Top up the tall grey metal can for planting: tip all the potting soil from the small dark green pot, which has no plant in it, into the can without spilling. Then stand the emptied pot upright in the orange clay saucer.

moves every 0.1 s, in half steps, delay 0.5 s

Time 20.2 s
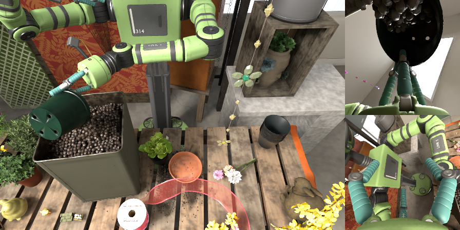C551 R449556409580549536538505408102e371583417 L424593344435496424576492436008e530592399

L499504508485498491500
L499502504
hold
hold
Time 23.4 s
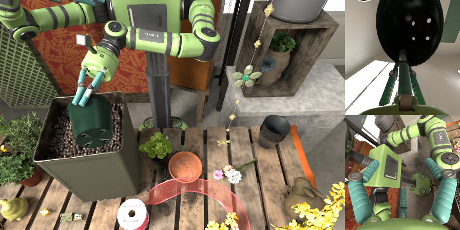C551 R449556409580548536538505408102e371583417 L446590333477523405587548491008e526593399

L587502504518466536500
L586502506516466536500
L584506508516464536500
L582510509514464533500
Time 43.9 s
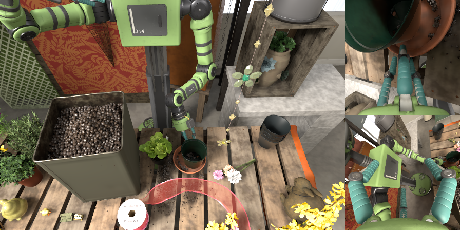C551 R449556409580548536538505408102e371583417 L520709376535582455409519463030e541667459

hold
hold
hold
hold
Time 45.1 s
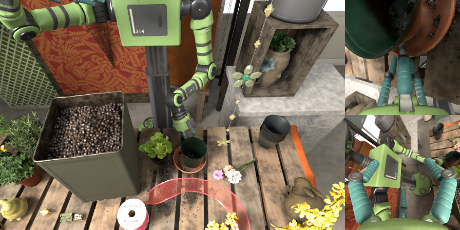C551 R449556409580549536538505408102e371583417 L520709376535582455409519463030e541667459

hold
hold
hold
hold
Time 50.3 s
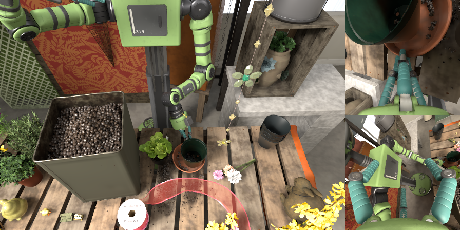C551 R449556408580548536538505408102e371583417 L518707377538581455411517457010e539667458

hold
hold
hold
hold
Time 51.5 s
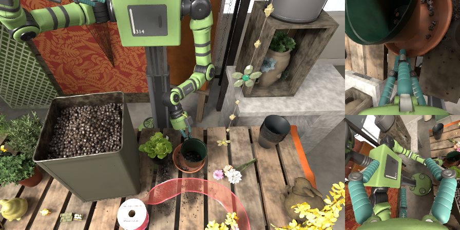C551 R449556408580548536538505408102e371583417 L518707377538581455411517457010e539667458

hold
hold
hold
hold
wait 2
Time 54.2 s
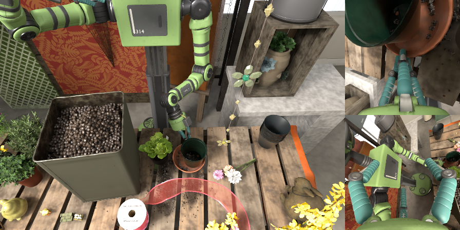C551 R449556409580548536538505408102e371583417 L517708377540581457414517452010e536668458

hold
hold
hold
hold
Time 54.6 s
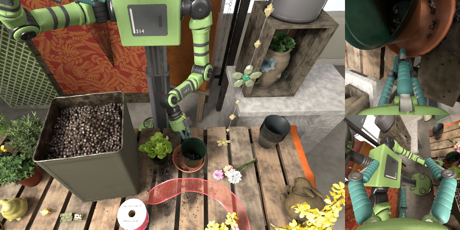C551 R449556409580549536538505408102e371583417 L517709378540582458414518452023e536668458

hold
hold
hold
hold
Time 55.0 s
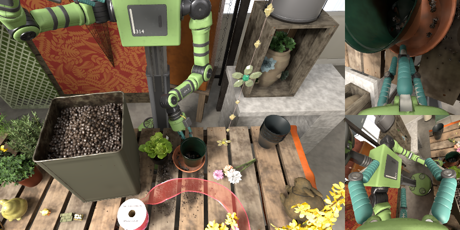C551 R449556409580548536538505408102e371583417 L517709378540582459414519453030e536668457

hold
hold
hold
hold
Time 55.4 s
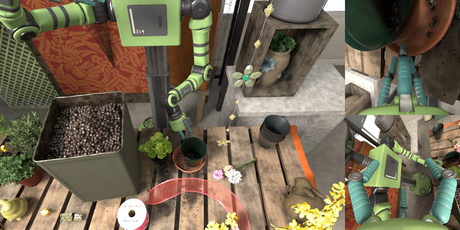C551 R449556409580548536538505408102e371583417 L517709378540582459414519453030e536668457

hold
hold
hold
hold
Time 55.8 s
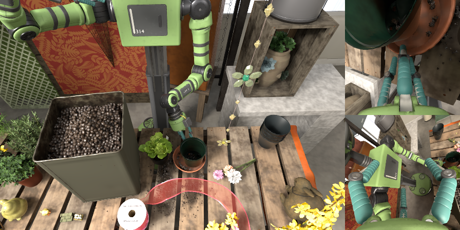C551 R449556409580549536538505408102e371583417 L517709378540582459414519452030e536668457

hold
hold
hold
hold
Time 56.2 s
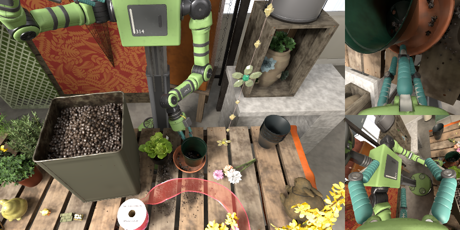C551 R449556409580549536538505408102e371583417 L517709378540582459414519452030e536668457

hold
L503504494500500500470
L506506491
L506500491498500500500
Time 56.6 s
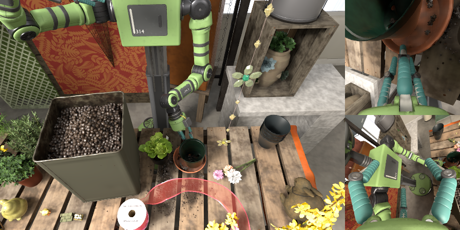C551 R449556409580549536538505408102e371583417 L517709378540582459414519452030e536668457

L503494496498500500500
L500488500
L500484500496500499500
hold
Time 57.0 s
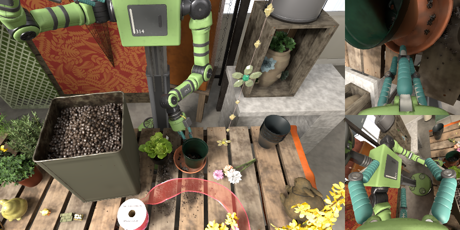C551 R449556409580549536538505408102e371583417 L517709378540582459414519452020e536668457

L500488498496500501500
hold
hold
hold
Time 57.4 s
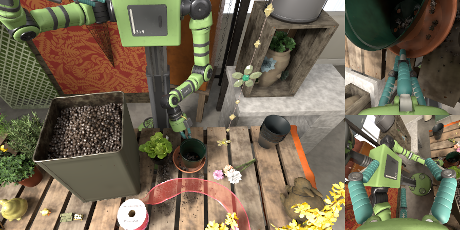C551 R449556409580549536538505408102e371583417 L518709377540582459414518452010e536668457

hold
hold
hold
hold
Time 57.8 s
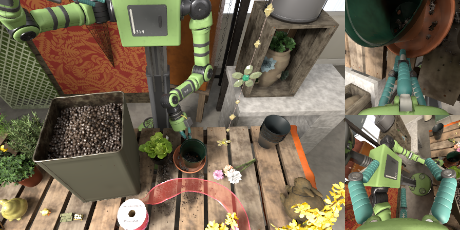C551 R449556408580548536538505408102e371583417 L518707377540582459414518452010e536667457

hold
hold
hold
hold
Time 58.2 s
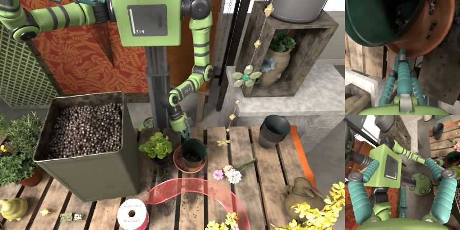C551 R449556408580549536538505408102e371583417 L518707377540582459414518452010e536667457

hold
hold
hold
hold
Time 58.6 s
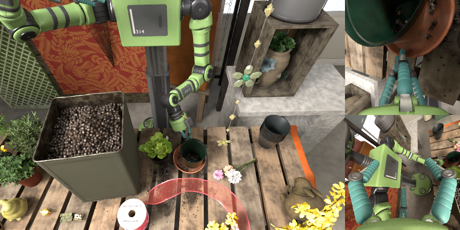C551 R449556408580549536538505408102e371583417 L518707377540582459414518452010e536667457

hold
hold
hold
hold
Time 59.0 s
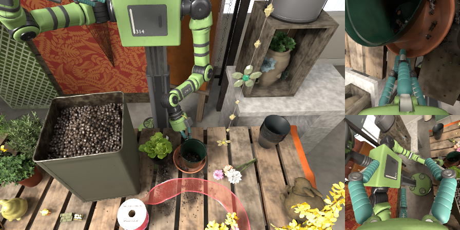C551 R449556408580548536538505408102e371583417 L518707377540582459414518452010e536667457

hold
hold
hold
hold
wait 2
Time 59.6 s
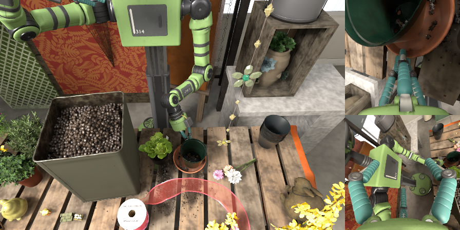C551 R449556408580548536538505408102e371583417 L518707377540582459414518452010e536667457

hold
hold
hold
hold
hold
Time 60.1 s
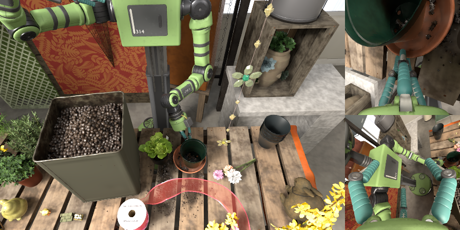C551 R449556408580549536538505408102e371583417 L518707377540582459414518452010e536667457

hold
hold
hold
hold
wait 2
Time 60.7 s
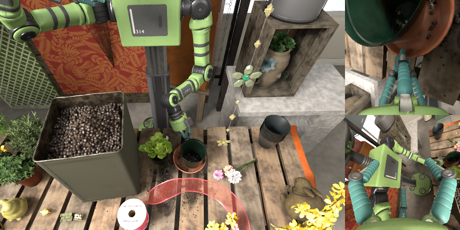C551 R449556408580549536538505408102e371583417 L518707377540582459414518452010e536667457

hold
hold
hold
hold
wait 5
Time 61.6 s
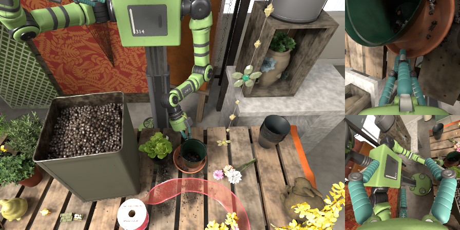C551 R449556408580549536538505408102e371583417 L518707377540582459414518452010e536667457

hold
hold
hold
hold
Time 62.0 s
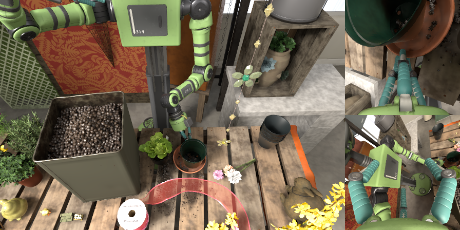C551 R449556408580549536538505408102e371583417 L518707377540582459414518452010e536667457

hold
hold
hold
hold
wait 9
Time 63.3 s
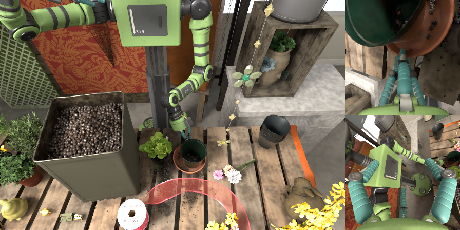C551 R449556408580549536538505408102e371583417 L518707377540582458414518452010e536667457

hold
hold
hold
hold
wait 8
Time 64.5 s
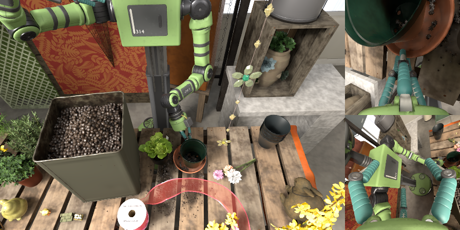C551 R449556408580549536538505408102e371583417 L518707377540582458414518452010e536667457

hold
hold
hold
hold
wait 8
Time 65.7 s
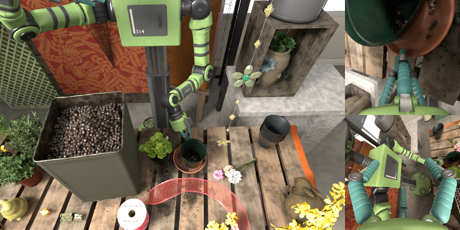C551 R449556408580549536538505408102e371583417 L518707377540582458414518452010e536667457

hold
hold
hold
hold
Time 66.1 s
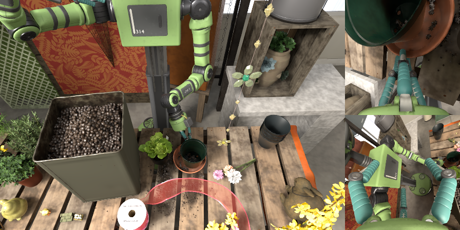C551 R449556408580549536538505408102e371583417 L518707377540582458414518452010e536667457

hold
hold
hold
hold
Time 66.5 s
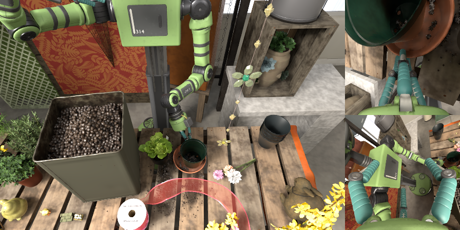C551 R449556408580548536538505408102e371583417 L518707377540582458414518452010e536667457

hold
hold
hold
hold
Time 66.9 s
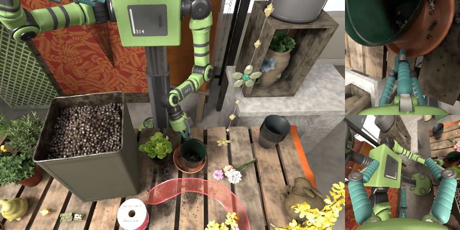C551 R449556408580549536538505408102e371583417 L518707377540582458414518452010e536667457

hold
hold
hold
hold
hold
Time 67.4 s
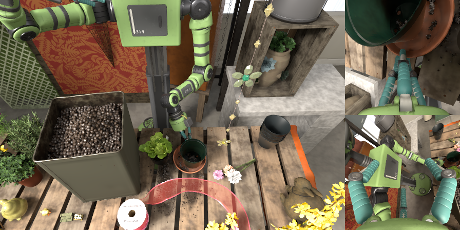C551 R449556408580549536538505408102e371583417 L518707377540582458414518452010e536667457

hold
hold
hold
hold
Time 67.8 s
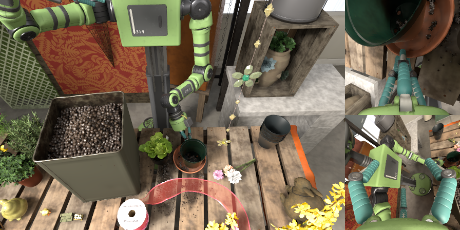C551 R449556408580549536538505408102e371583417 L518707377540582458414518452010e536667457

hold
hold
hold
hold
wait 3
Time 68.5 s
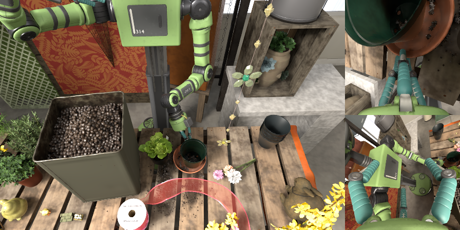C551 R449556408580549536538505408102e371583417 L518707377540582458414518452010e536667457

hold
hold
hold
hold
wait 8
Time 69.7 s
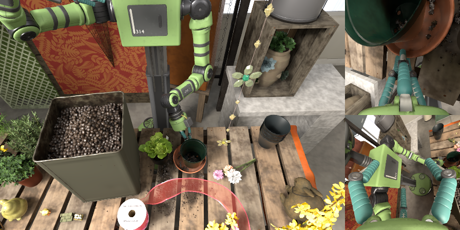C551 R449556408580549536538505408102e371583417 L518707377540582458414518452010e536667457

hold
hold
hold
hold
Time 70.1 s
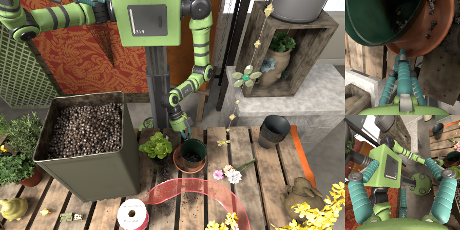C551 R449556408580549536538505408102e371583417 L518707377540582458414518452010e536667457

hold
hold
hold
hold
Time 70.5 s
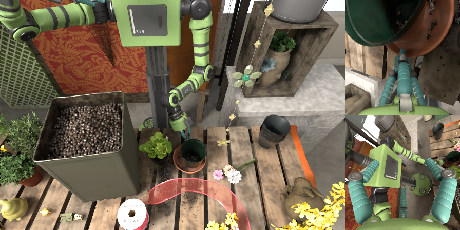C551 R449556408580548536538505408102e371583417 L518707377540582458414518452010e536667457

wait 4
L498500502
L497504504498500500500
L497508504500500500500
L497512504
L498512502502500498500
